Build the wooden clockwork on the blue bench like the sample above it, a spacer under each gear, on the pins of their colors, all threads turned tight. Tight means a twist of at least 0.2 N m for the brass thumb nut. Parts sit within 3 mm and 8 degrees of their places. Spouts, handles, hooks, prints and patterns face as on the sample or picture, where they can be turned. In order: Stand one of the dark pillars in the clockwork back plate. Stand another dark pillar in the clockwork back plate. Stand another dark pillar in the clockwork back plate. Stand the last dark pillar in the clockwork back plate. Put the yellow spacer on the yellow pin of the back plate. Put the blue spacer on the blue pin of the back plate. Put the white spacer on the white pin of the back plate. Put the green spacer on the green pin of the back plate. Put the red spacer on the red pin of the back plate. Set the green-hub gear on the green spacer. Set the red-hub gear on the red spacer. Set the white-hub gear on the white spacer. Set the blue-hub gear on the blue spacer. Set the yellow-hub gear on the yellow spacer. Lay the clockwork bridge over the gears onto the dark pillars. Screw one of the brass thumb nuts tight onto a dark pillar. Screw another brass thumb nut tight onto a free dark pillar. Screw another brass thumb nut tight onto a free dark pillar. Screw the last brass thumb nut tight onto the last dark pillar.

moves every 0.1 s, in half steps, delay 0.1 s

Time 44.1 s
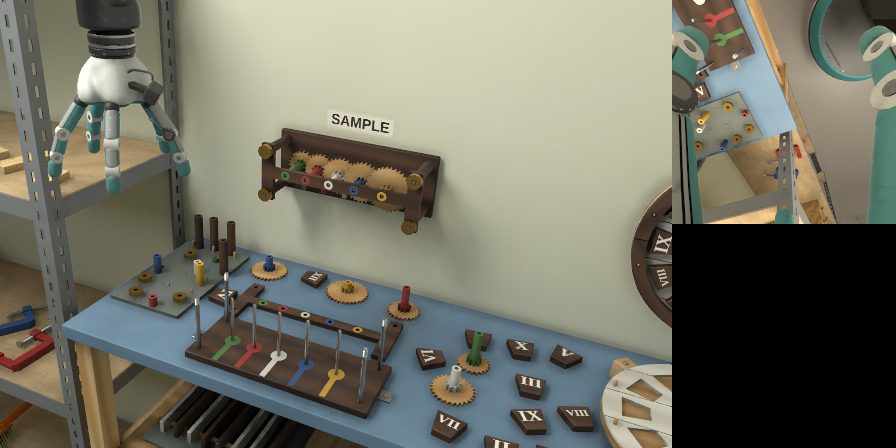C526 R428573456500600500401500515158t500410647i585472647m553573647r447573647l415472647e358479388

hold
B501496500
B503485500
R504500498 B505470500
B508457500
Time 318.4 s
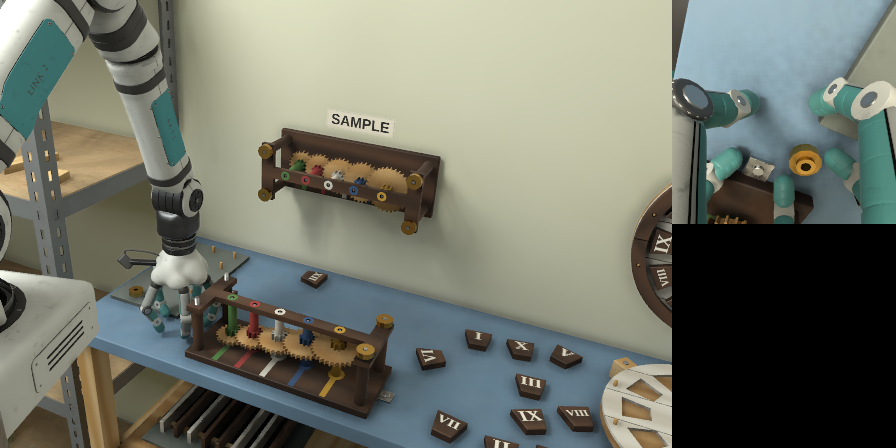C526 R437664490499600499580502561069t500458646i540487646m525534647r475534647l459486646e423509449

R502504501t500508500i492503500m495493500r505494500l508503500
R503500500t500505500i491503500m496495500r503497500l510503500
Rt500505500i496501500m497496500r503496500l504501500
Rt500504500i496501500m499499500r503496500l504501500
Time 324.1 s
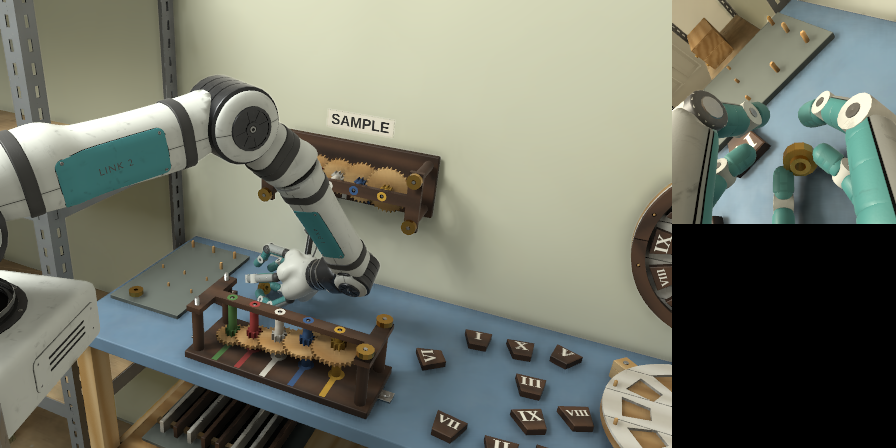C526 R473657520430542558532591474048t500469647i530490647m519525647r481526647l470490646e468552443

hold
Rr513497496
hold
R498500499
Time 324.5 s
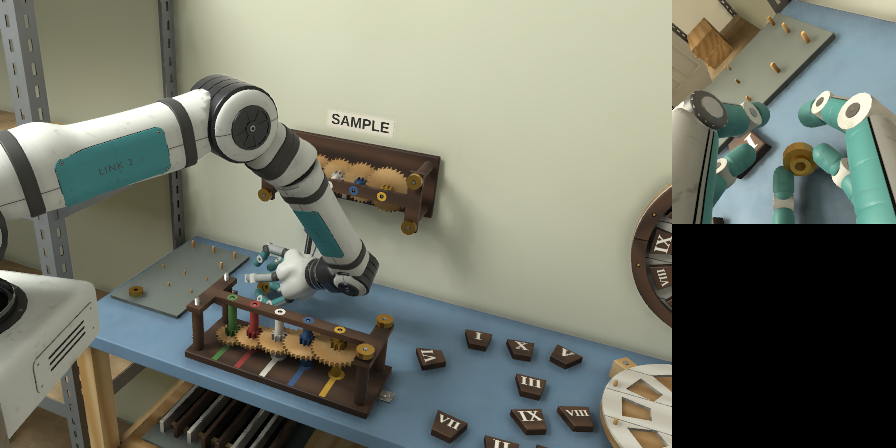C526 R473657520430542558532591474048t500469647i530490647m519526647r481526647l470490646e468551443

R498506499m486498496r514496496
R500510497498500499500
R500508497
R500504497498500496500
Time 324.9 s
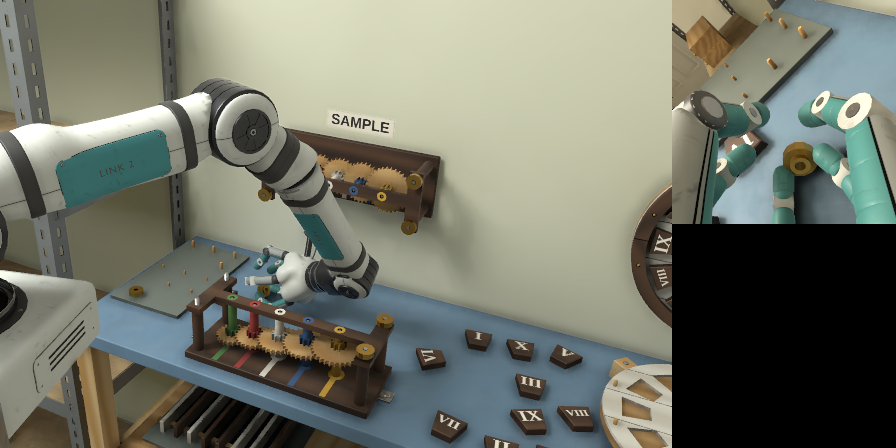C526 R473659520430542557533591473047t500469647i530490647m519526647r481525647l470490646e468553443

R502502494496500495500r514497496
R503502492496500495500
R505502494495500494500
R504502495495500494500m486500496
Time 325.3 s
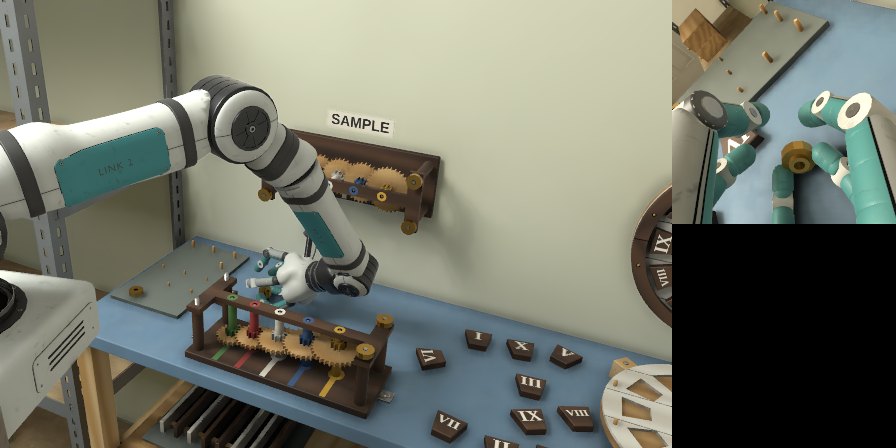C526 R474659519431546556536589471045t500469647i530490647m519524646r481524646l470490646e468552443

R501500496
Rm485501497r514500497
Rr514500496
hold
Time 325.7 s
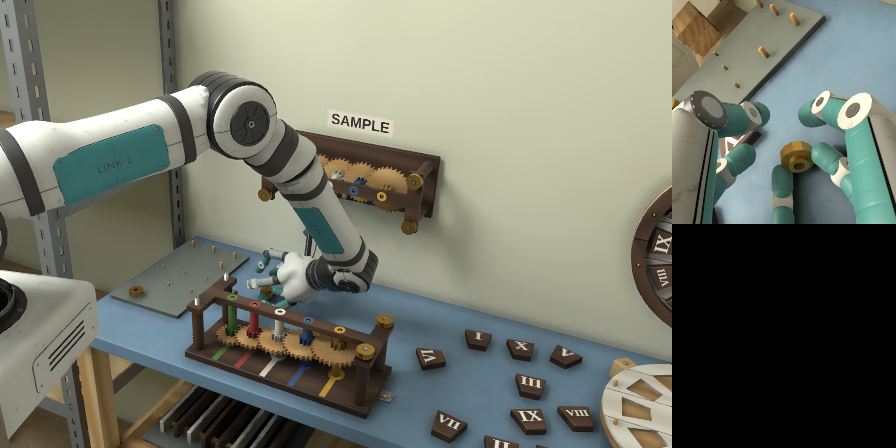C526 R475660519432549555538587470045t500469647i530490647m519524646r481524647l470490646e467550443

Rm485501497r515501496
Rm485502497
R501500496498500499500
R503500492497500498500r515502497
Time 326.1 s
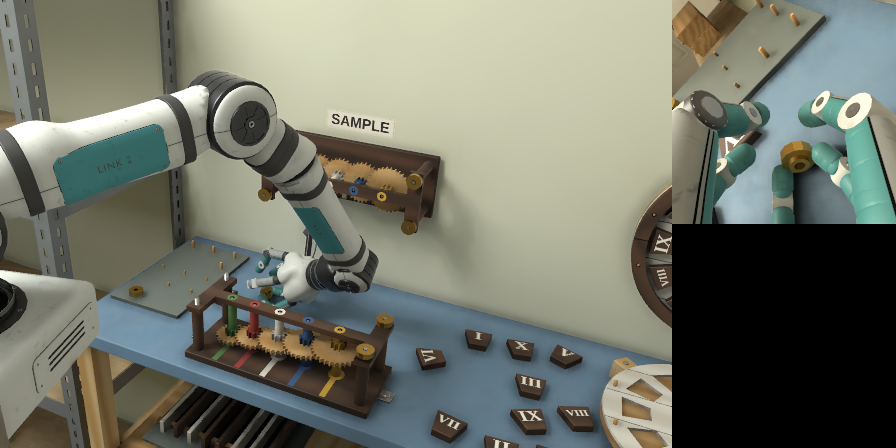C526 R475660519432549555538587469045t500469647i530490647m519524647r481524646l470490646e467550443

R504500491497500498500
R506502492497500498500m485503496
R506502492498500496500m484503496
R506500492r510502498
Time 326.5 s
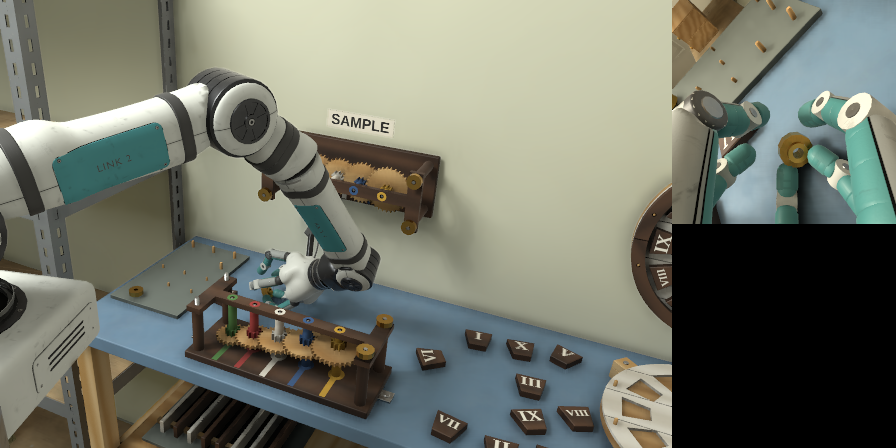C526 R476660518433551554540586468042t500469647i530490647m515524646r486524645l470490646e468549442

R506500492498500499500m489503497r508503498
R506502492497500498500m490502497r507503498
Rr506504499
Rm491502497
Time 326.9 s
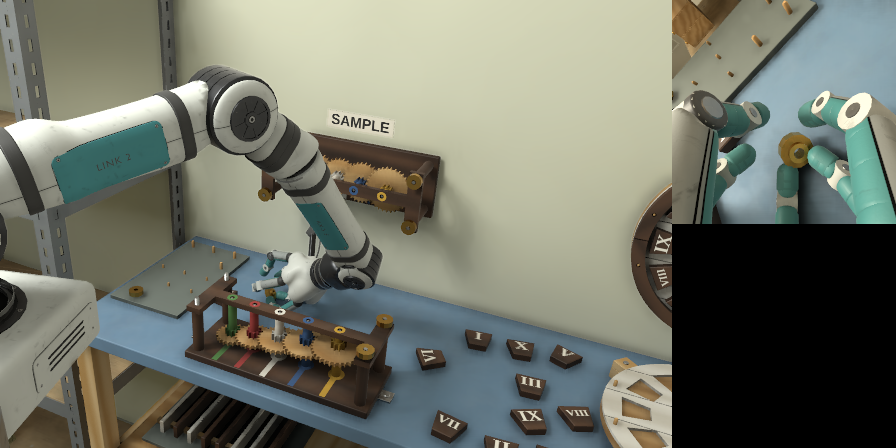C526 R478660516435554553542584467043t500469647i530490647m515525646r486524645l470490646e468548442

Rm492502497r505504500
Rm493502497r504504500
Rm493502498r503504501
Rm494502499r503504501
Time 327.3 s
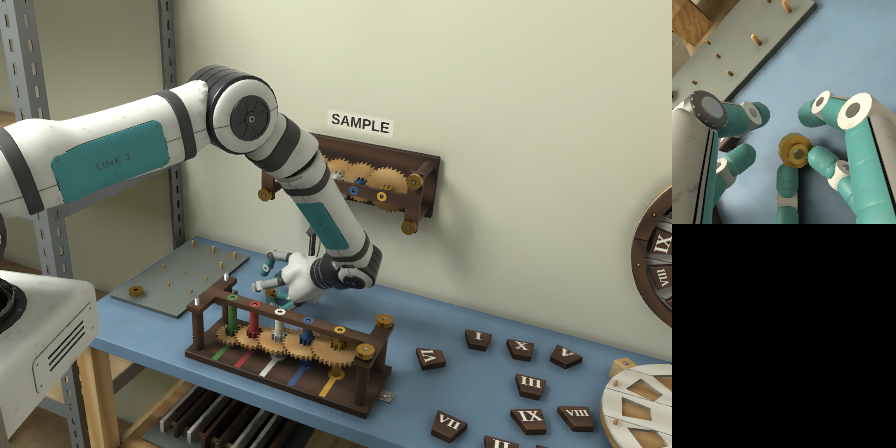C526 R478660516435554553542584467043t500469647i530490647m515525646r486524645l470490646e468548441

Rr502504501
Rm495502499r501504501
Rm496502499
Rr500504501
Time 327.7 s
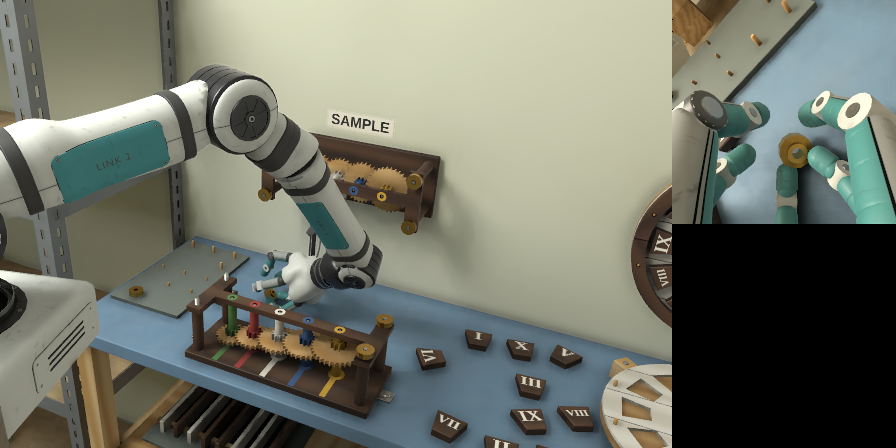C526 R478660516435554553542584467044t500469647i530490647m515525646r485525646l470490646e468548441

Rm497503499
Rm498503500r499505501
hold
Rm499503500r499505501
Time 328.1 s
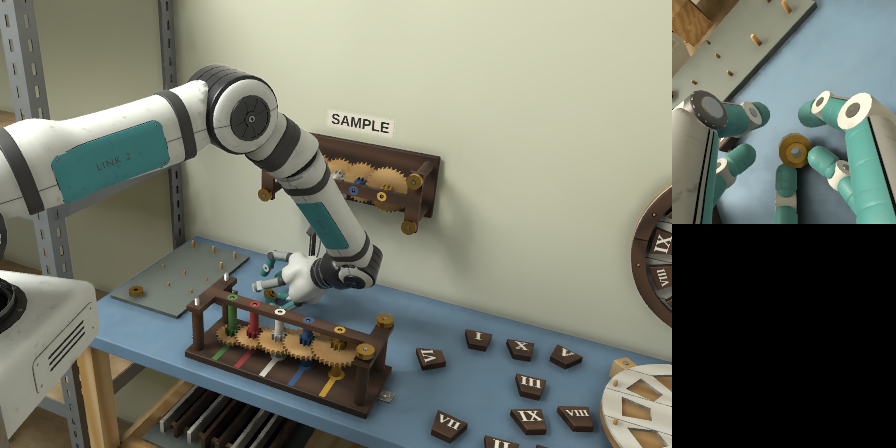C526 R478660516435554553542584466044t500469647i530490647m515525646r484525646l470490646e468548441

Rm500503500r498505500
Rm501503501
Rt500498500i502500500m503504501r496506501l498500501
R498498496t500495500i505498500m506508501r493510501l495499500
R497496498t500492500i508497500m510512501r490514501l492498500
R496496499t500490500i509497500m512515501r488516501l491497500
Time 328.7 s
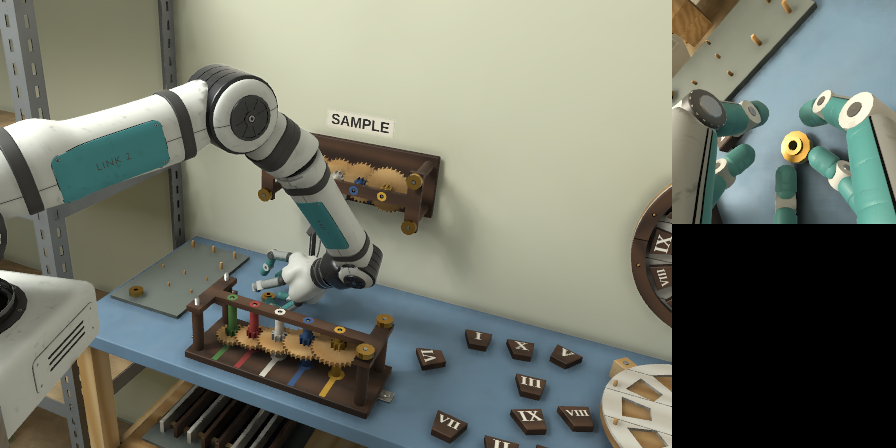C526 R478660516435554553542584466048t500467647i531490647m516526646r483526646l468490647e468548441

R494496501i507498500m511514501r489515501
R494496501m509512500r490513500
R496498499r493511500
R497498498
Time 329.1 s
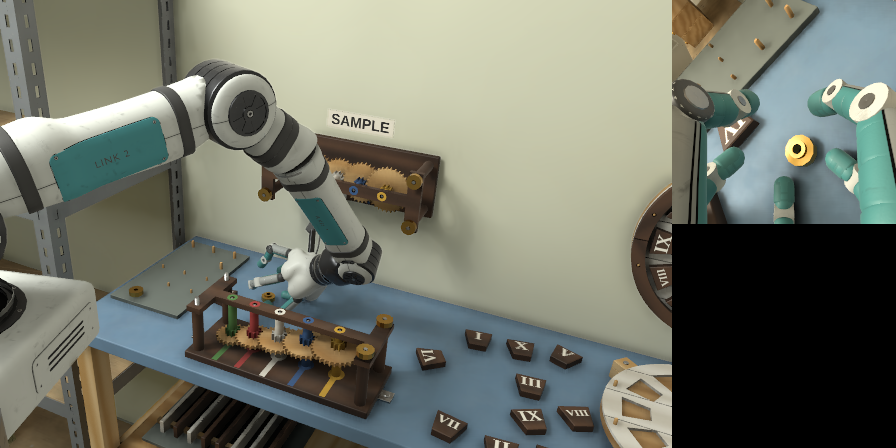C526 R477658517435554553542584466073t500457647i540487647m526537646r473537646l460487647e467546442

R497494498501500498500m503505501r497507501
R496486499500496490500m502503501r498505501
R496480499498490479500m499499501r500502501
R495480496499486472500m496494500r503497501
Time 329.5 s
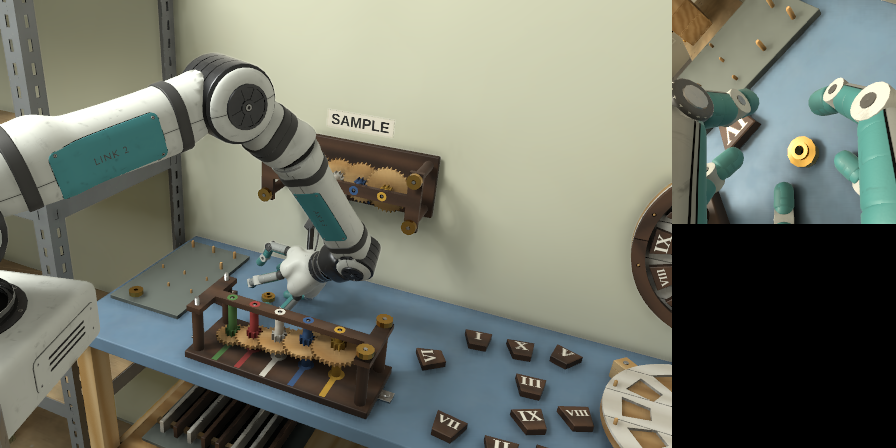C526 R477657517436556552545583467082t500457647i541487647m530542647r469543647l460487647e466544442

R495490494497484468500m496493500r505493500
R495496494495484466500m497495500r504493500
R494498495494482468500m498497500
R495500494494482468500
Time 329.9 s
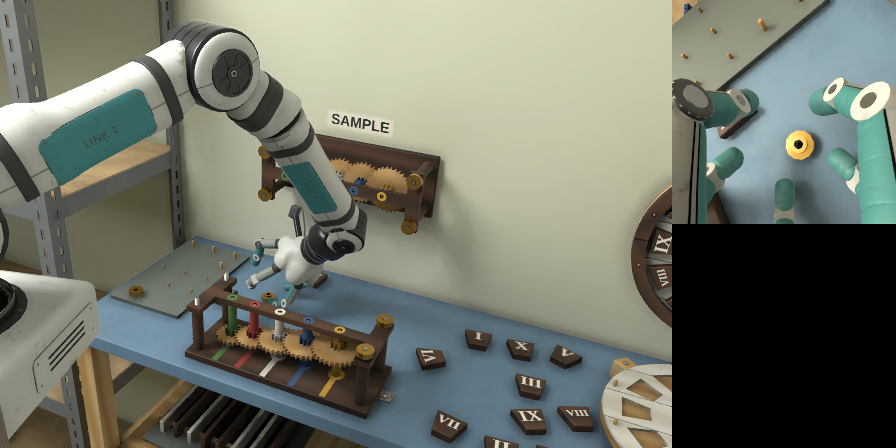C526 R477655516446571544567569471074t500457647i541487647m526536647r473538647l460487647e461534442

R496502495494482468500r501498500
R496500495493480470500
R494500495492478471500
R495502494492480471500
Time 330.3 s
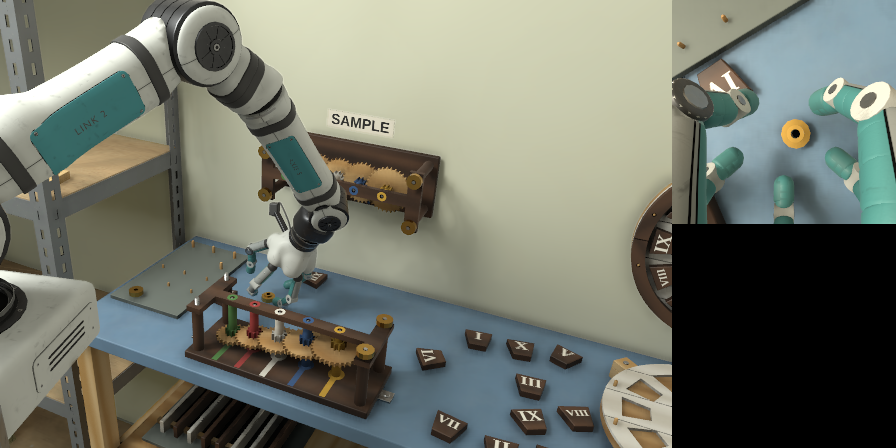C526 R476656515459585534585549480071t500457647i541487647m525535647r474535647l460487647e455527444

R496500495490480470500
R495500494488478473500
R495500494488476473500
R495502494488476473500
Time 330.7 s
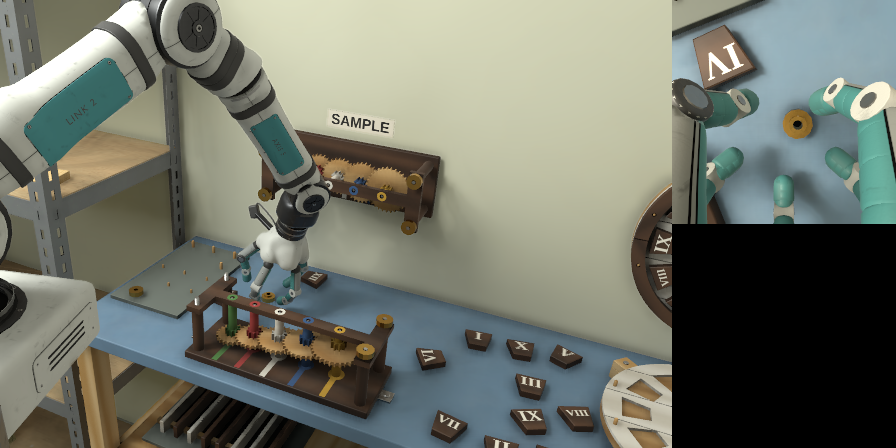C526 R476657513474594521596528492070t500457647i541487647m525535647r475535647l460487647e449523446

R494502495487478475500
R495502494485478476500
R496502495484478478500
R496502495486480482500
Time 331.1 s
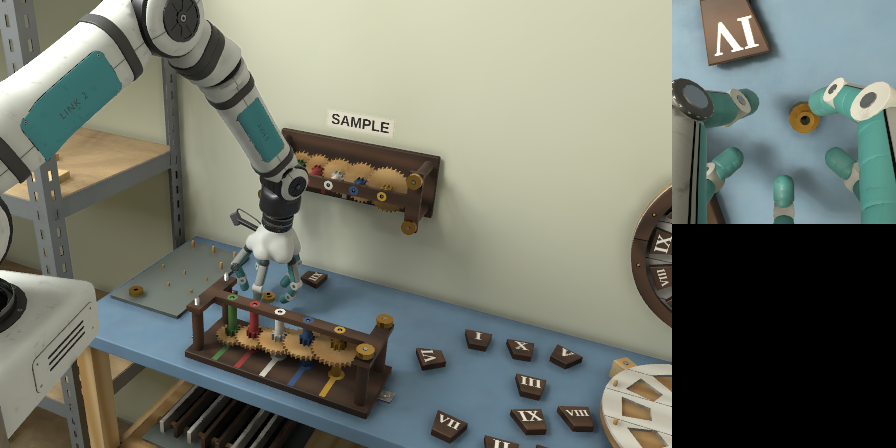C526 R475658512490599508599509508070t500457647i541487647m525535647r475535647l460487647e443521449

R498500496491486486500
R498498496494492491500
hold
hold
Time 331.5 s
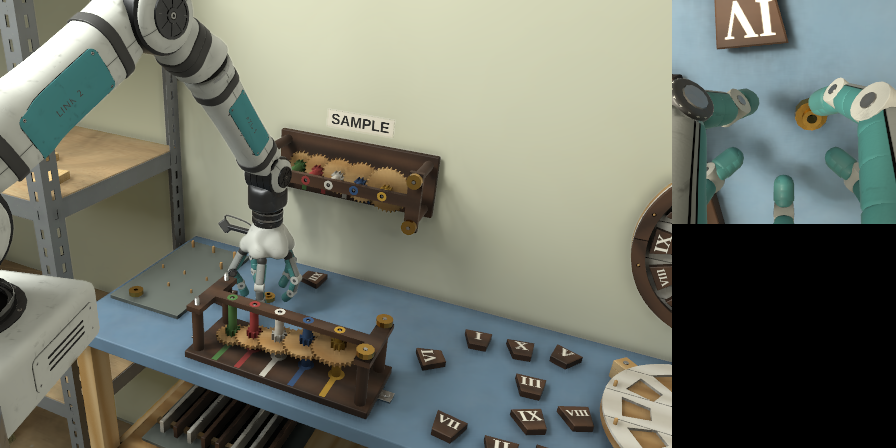C526 R475658511501600500598499519070t500457647i541487647m525535647r475535647l460487647e439521451

hold
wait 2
R500500497
hold
hold
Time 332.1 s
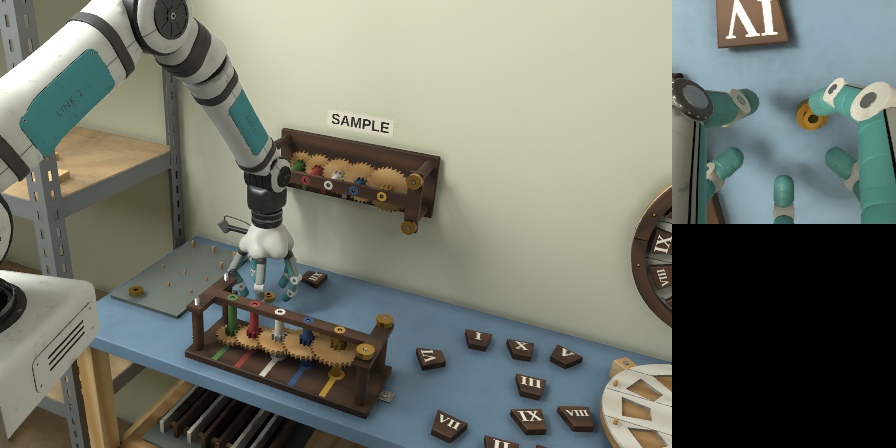C526 R475658511501600500598499519070t500457647i541487647m525535647r475535647l460487647e439521452

R498498499500494500500
R498498499500456500500
R501498498500416500500
R501498498499400502500
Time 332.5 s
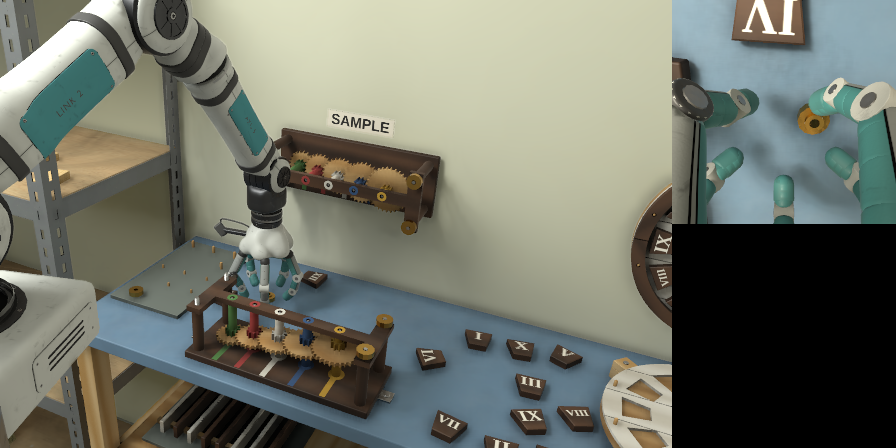C526 R475658511501600500591499542070t500457647i541487647m525535647r475535647l460487647e439521452

R500498497499398502500
R498498499500398500500
R498498499500398500500
R500498497500398500500
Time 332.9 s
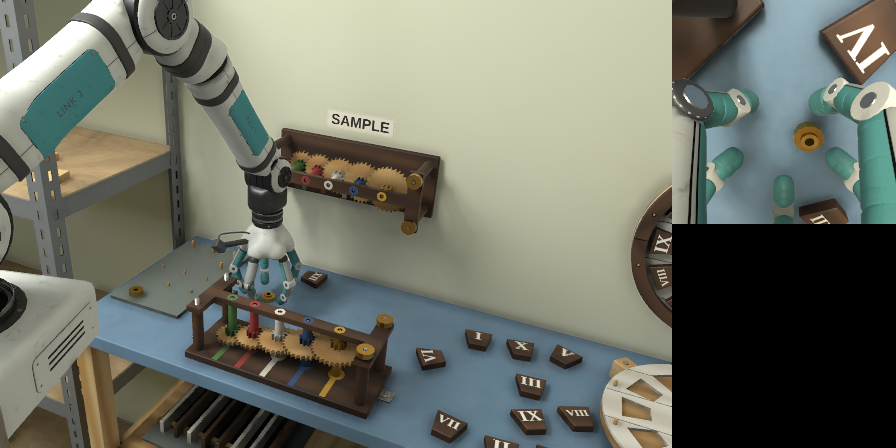C526 R475658511501600500535500594070t500457647i541487647m525535647r475535647l460487647e439521452

R500498497500398500500
R501498498500396500500
R500498500500396500500
R504500501500414500500
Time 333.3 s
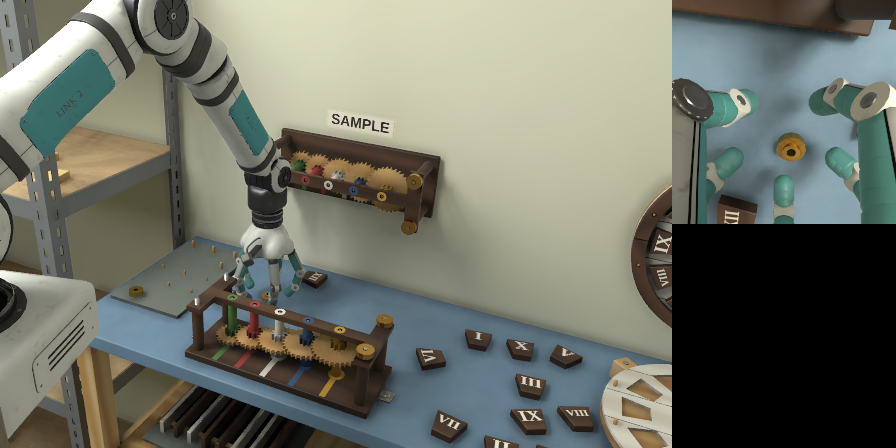C526 R475658511501600500458500591070t500457647i541487647m525535647r475535647l460487647e439521452

R512504504500444500500
R521506506498462499500
R525508507498466499500
R522508507498468499500
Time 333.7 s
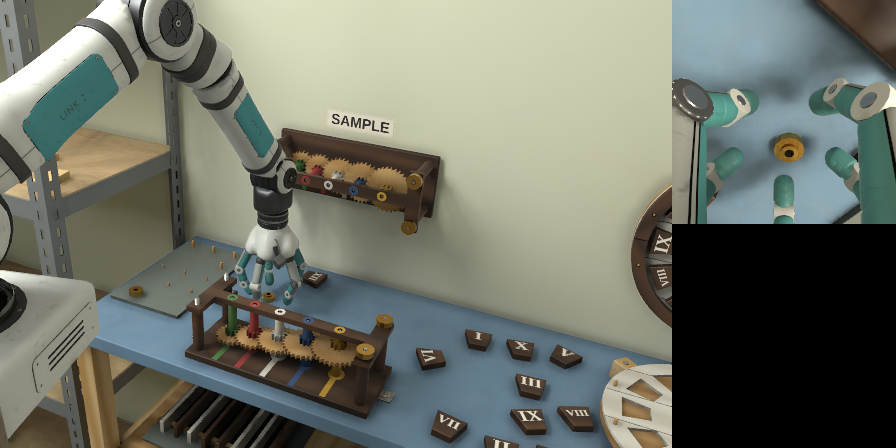C526 R479660513501600499424501565070t500457647i541487647m525535647r475535647l460487647e441523452

R520504507498472499500
R512502504500482500500
hold
R501498498
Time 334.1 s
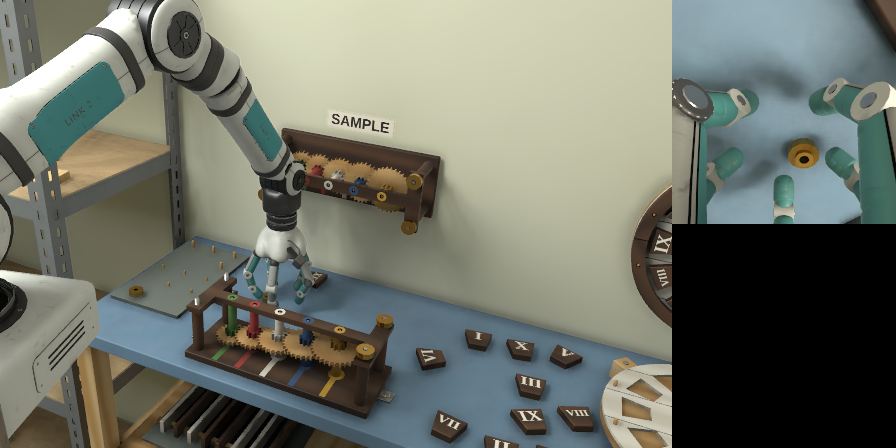C526 R482661514501600499414502551070t500457647i541487647m525535647r475535647l460487647e443527453

hold
hold
R498508499500502497500
R497516498500504497500
R498518496500506500500
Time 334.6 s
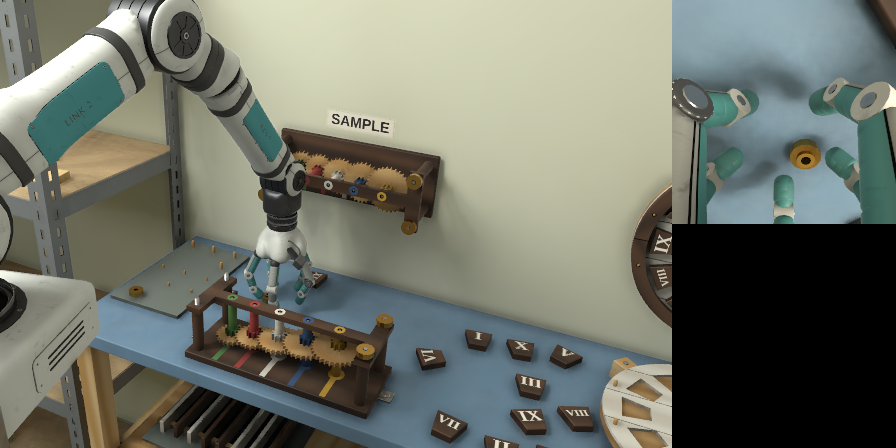C526 R483662514502600499414502551070t500457647i541487647m525535647r475535647l460487647e443527454

R500514497500506500500t500502500i498501500m499498500r502498500l502500500
R500508497t500506500i494502500m497496500r504495500l505502500
R500504497t500509500i491503500m495493500r505492500l508503500
Rt500506500i495502500m497496500r503495500l505502500
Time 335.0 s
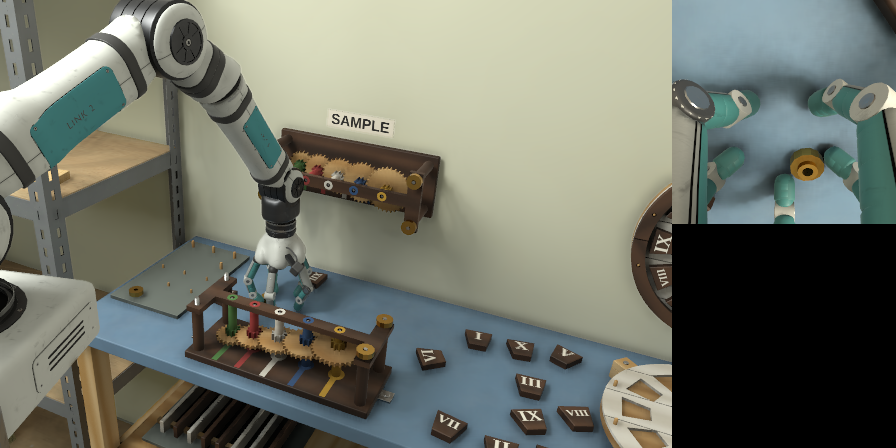C526 R482665514502600499416503554066t500459647i539488647m525533647r476534647l461487647e443529454

Rt500506500i494502500m497496500r503495500l505501500
Rm496496500r503495500l504501500
Rt500501500i498500500m499499500r501498500l501500500
Rt500502498i496501498m497496498r503496498l504501498
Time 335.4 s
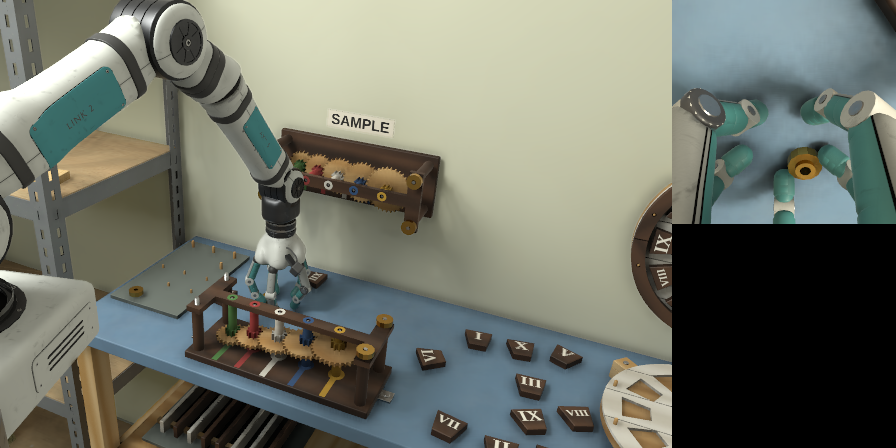C526 R482665514502600499416502554054t500468647i531490647m522529647r479529647l468490647e443529454

Rt500501500i499500500m497496500r503497500l502501500
Rm496496500r503497500
Rr503497500l500500501
Rm495497499r504497499
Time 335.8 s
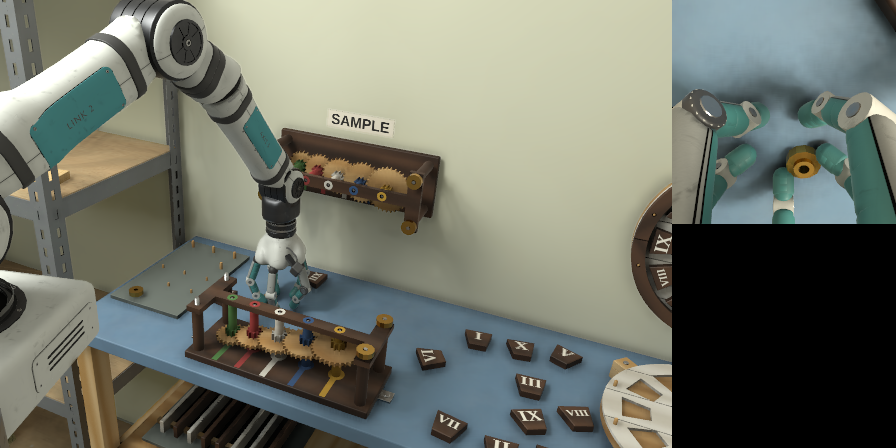C526 R482665514502600499416502554050t500469647i530490647m521527647r480527647l470490646e443529454

Rm495497499r504496499
R501494496r505496499
R501486496m494497499
R500486497
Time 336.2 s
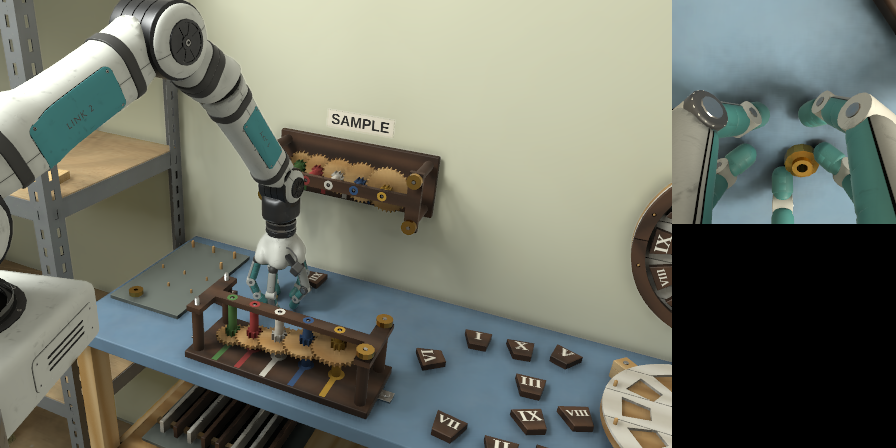C526 R482665514502600499416502554048t500469647i530490647m520525647r479525647l470490647e443529454

Rm494499499r506498499
Rr506498498
Rr507498498
R500496497500498497500m494500498
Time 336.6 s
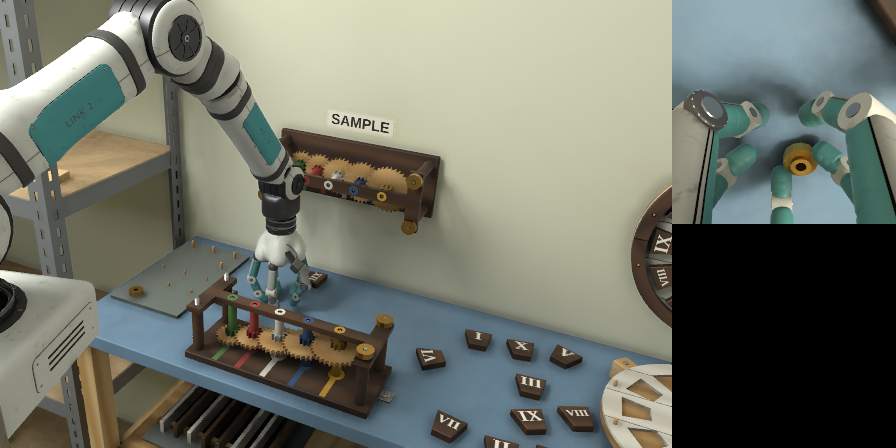C526 R483663514502600499416503554047t500469647i530490647m520524647r479525648l470490647e443528454

R508488493494494491500m493500498r508499498
R515482486489490482500m493501498
R519480484487486475500r508499497
R520482483488484473500m492501498r508499497
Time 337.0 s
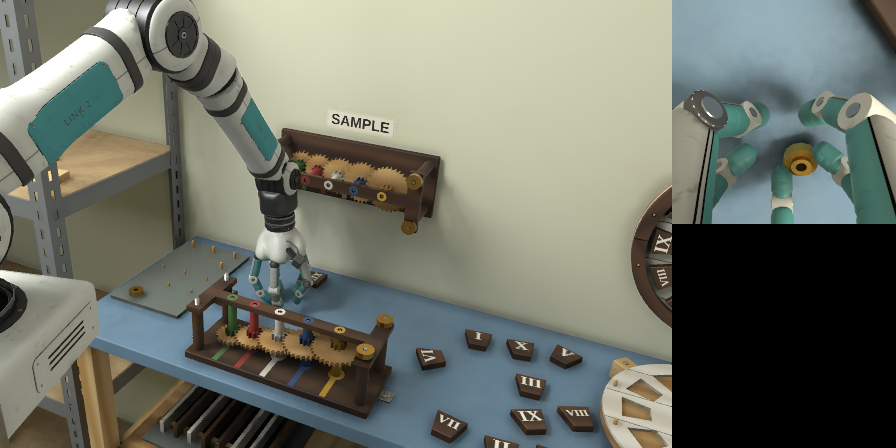C526 R485661512510599495414511550047t500469647i530490647m520524647r480525647l470490647e441526454

R522486481486484472500r508499497
R522488481486486472500r509499498
R522490481487488470500m491500498
R520492480487488470500
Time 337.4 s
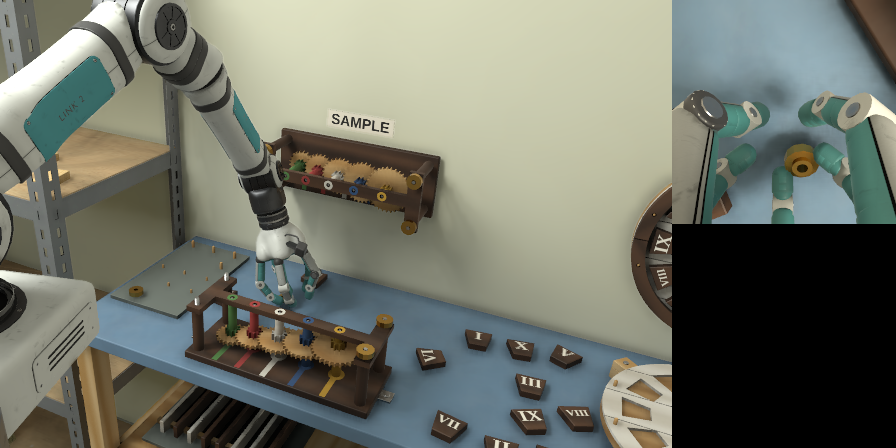C526 R490658508531594487414534537048t500469647i530490647m520525647r480525646l470490647e437524455

R520494480487490468500r509498497
R519494482487492468500r510498497
R512496484489494469500m490500498
R507496488490496467500r510497497
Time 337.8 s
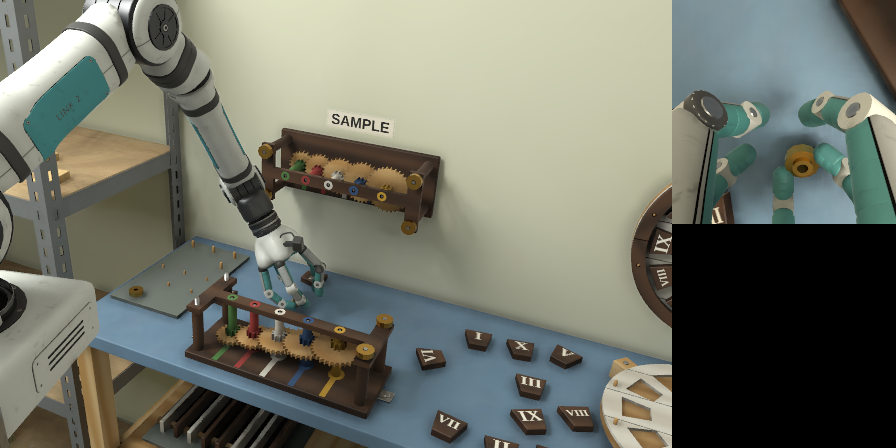C526 R495657504554582482422557527048t500469647i530490647m520525647r480526647l470490647e434526458

R503498492488498466500
R498500496488500466500
R496502499488500466500m489500498r511497497
R493504500490500467500
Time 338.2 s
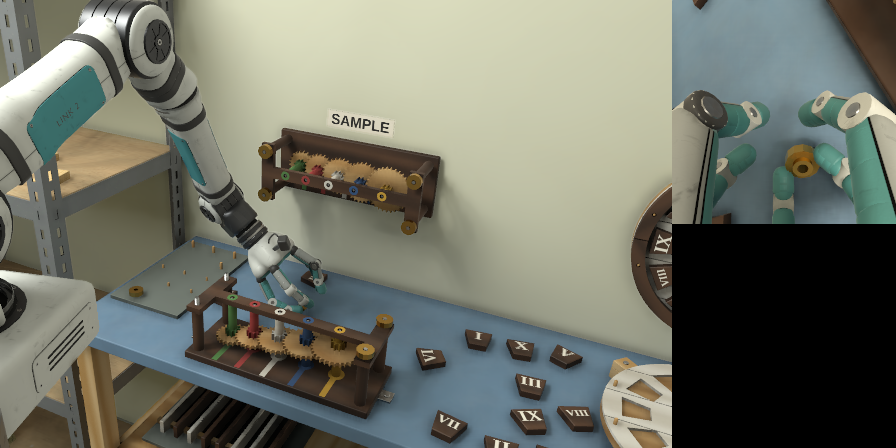C526 R497656503573565476438576520048t500469647i530490647m520526647r480526647l470490647e430532463

R493506500490500467500m489499497
R493506500490500467500
R492506501490500470500m488498497r511496497
R493504500492500474500r512496497
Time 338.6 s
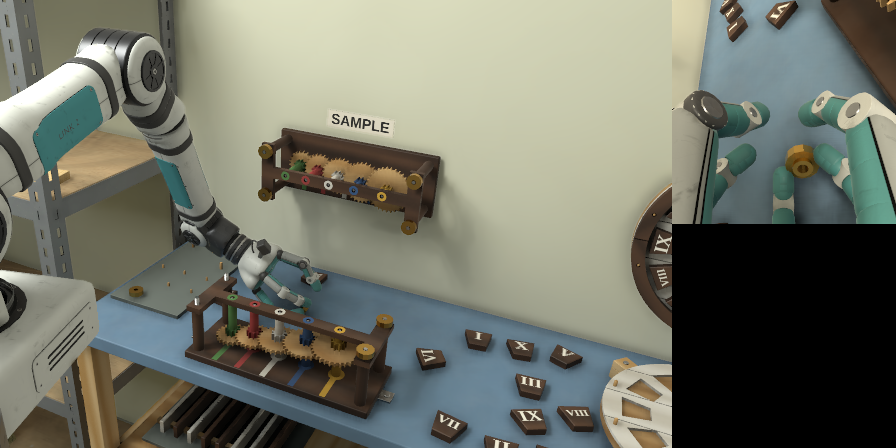C526 R496657503586542472460591513048t500469647i530490647m520526647r480526647l470490647e426544469

R496502499496500485500
R500500497
hold
Rr513496496
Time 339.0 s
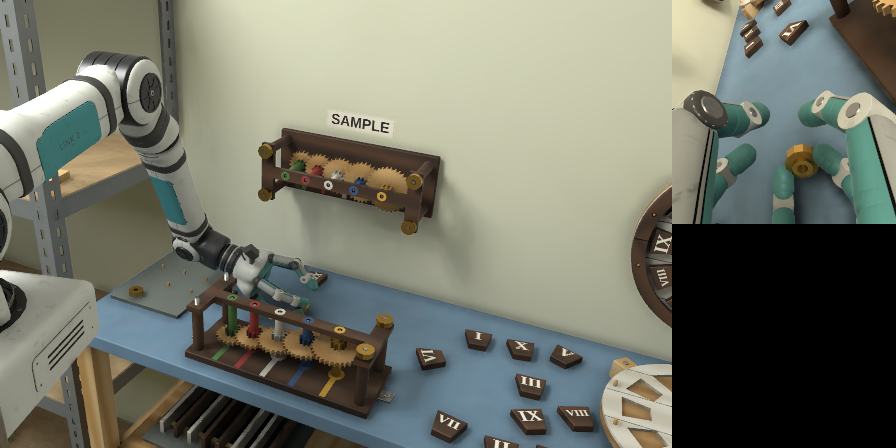C526 R495657503591530471471595510048t500469647i530490647m519526647r480526647l470490647e424551471

Rm488498497r513495496
hold
R501498498m487498497
R504498498
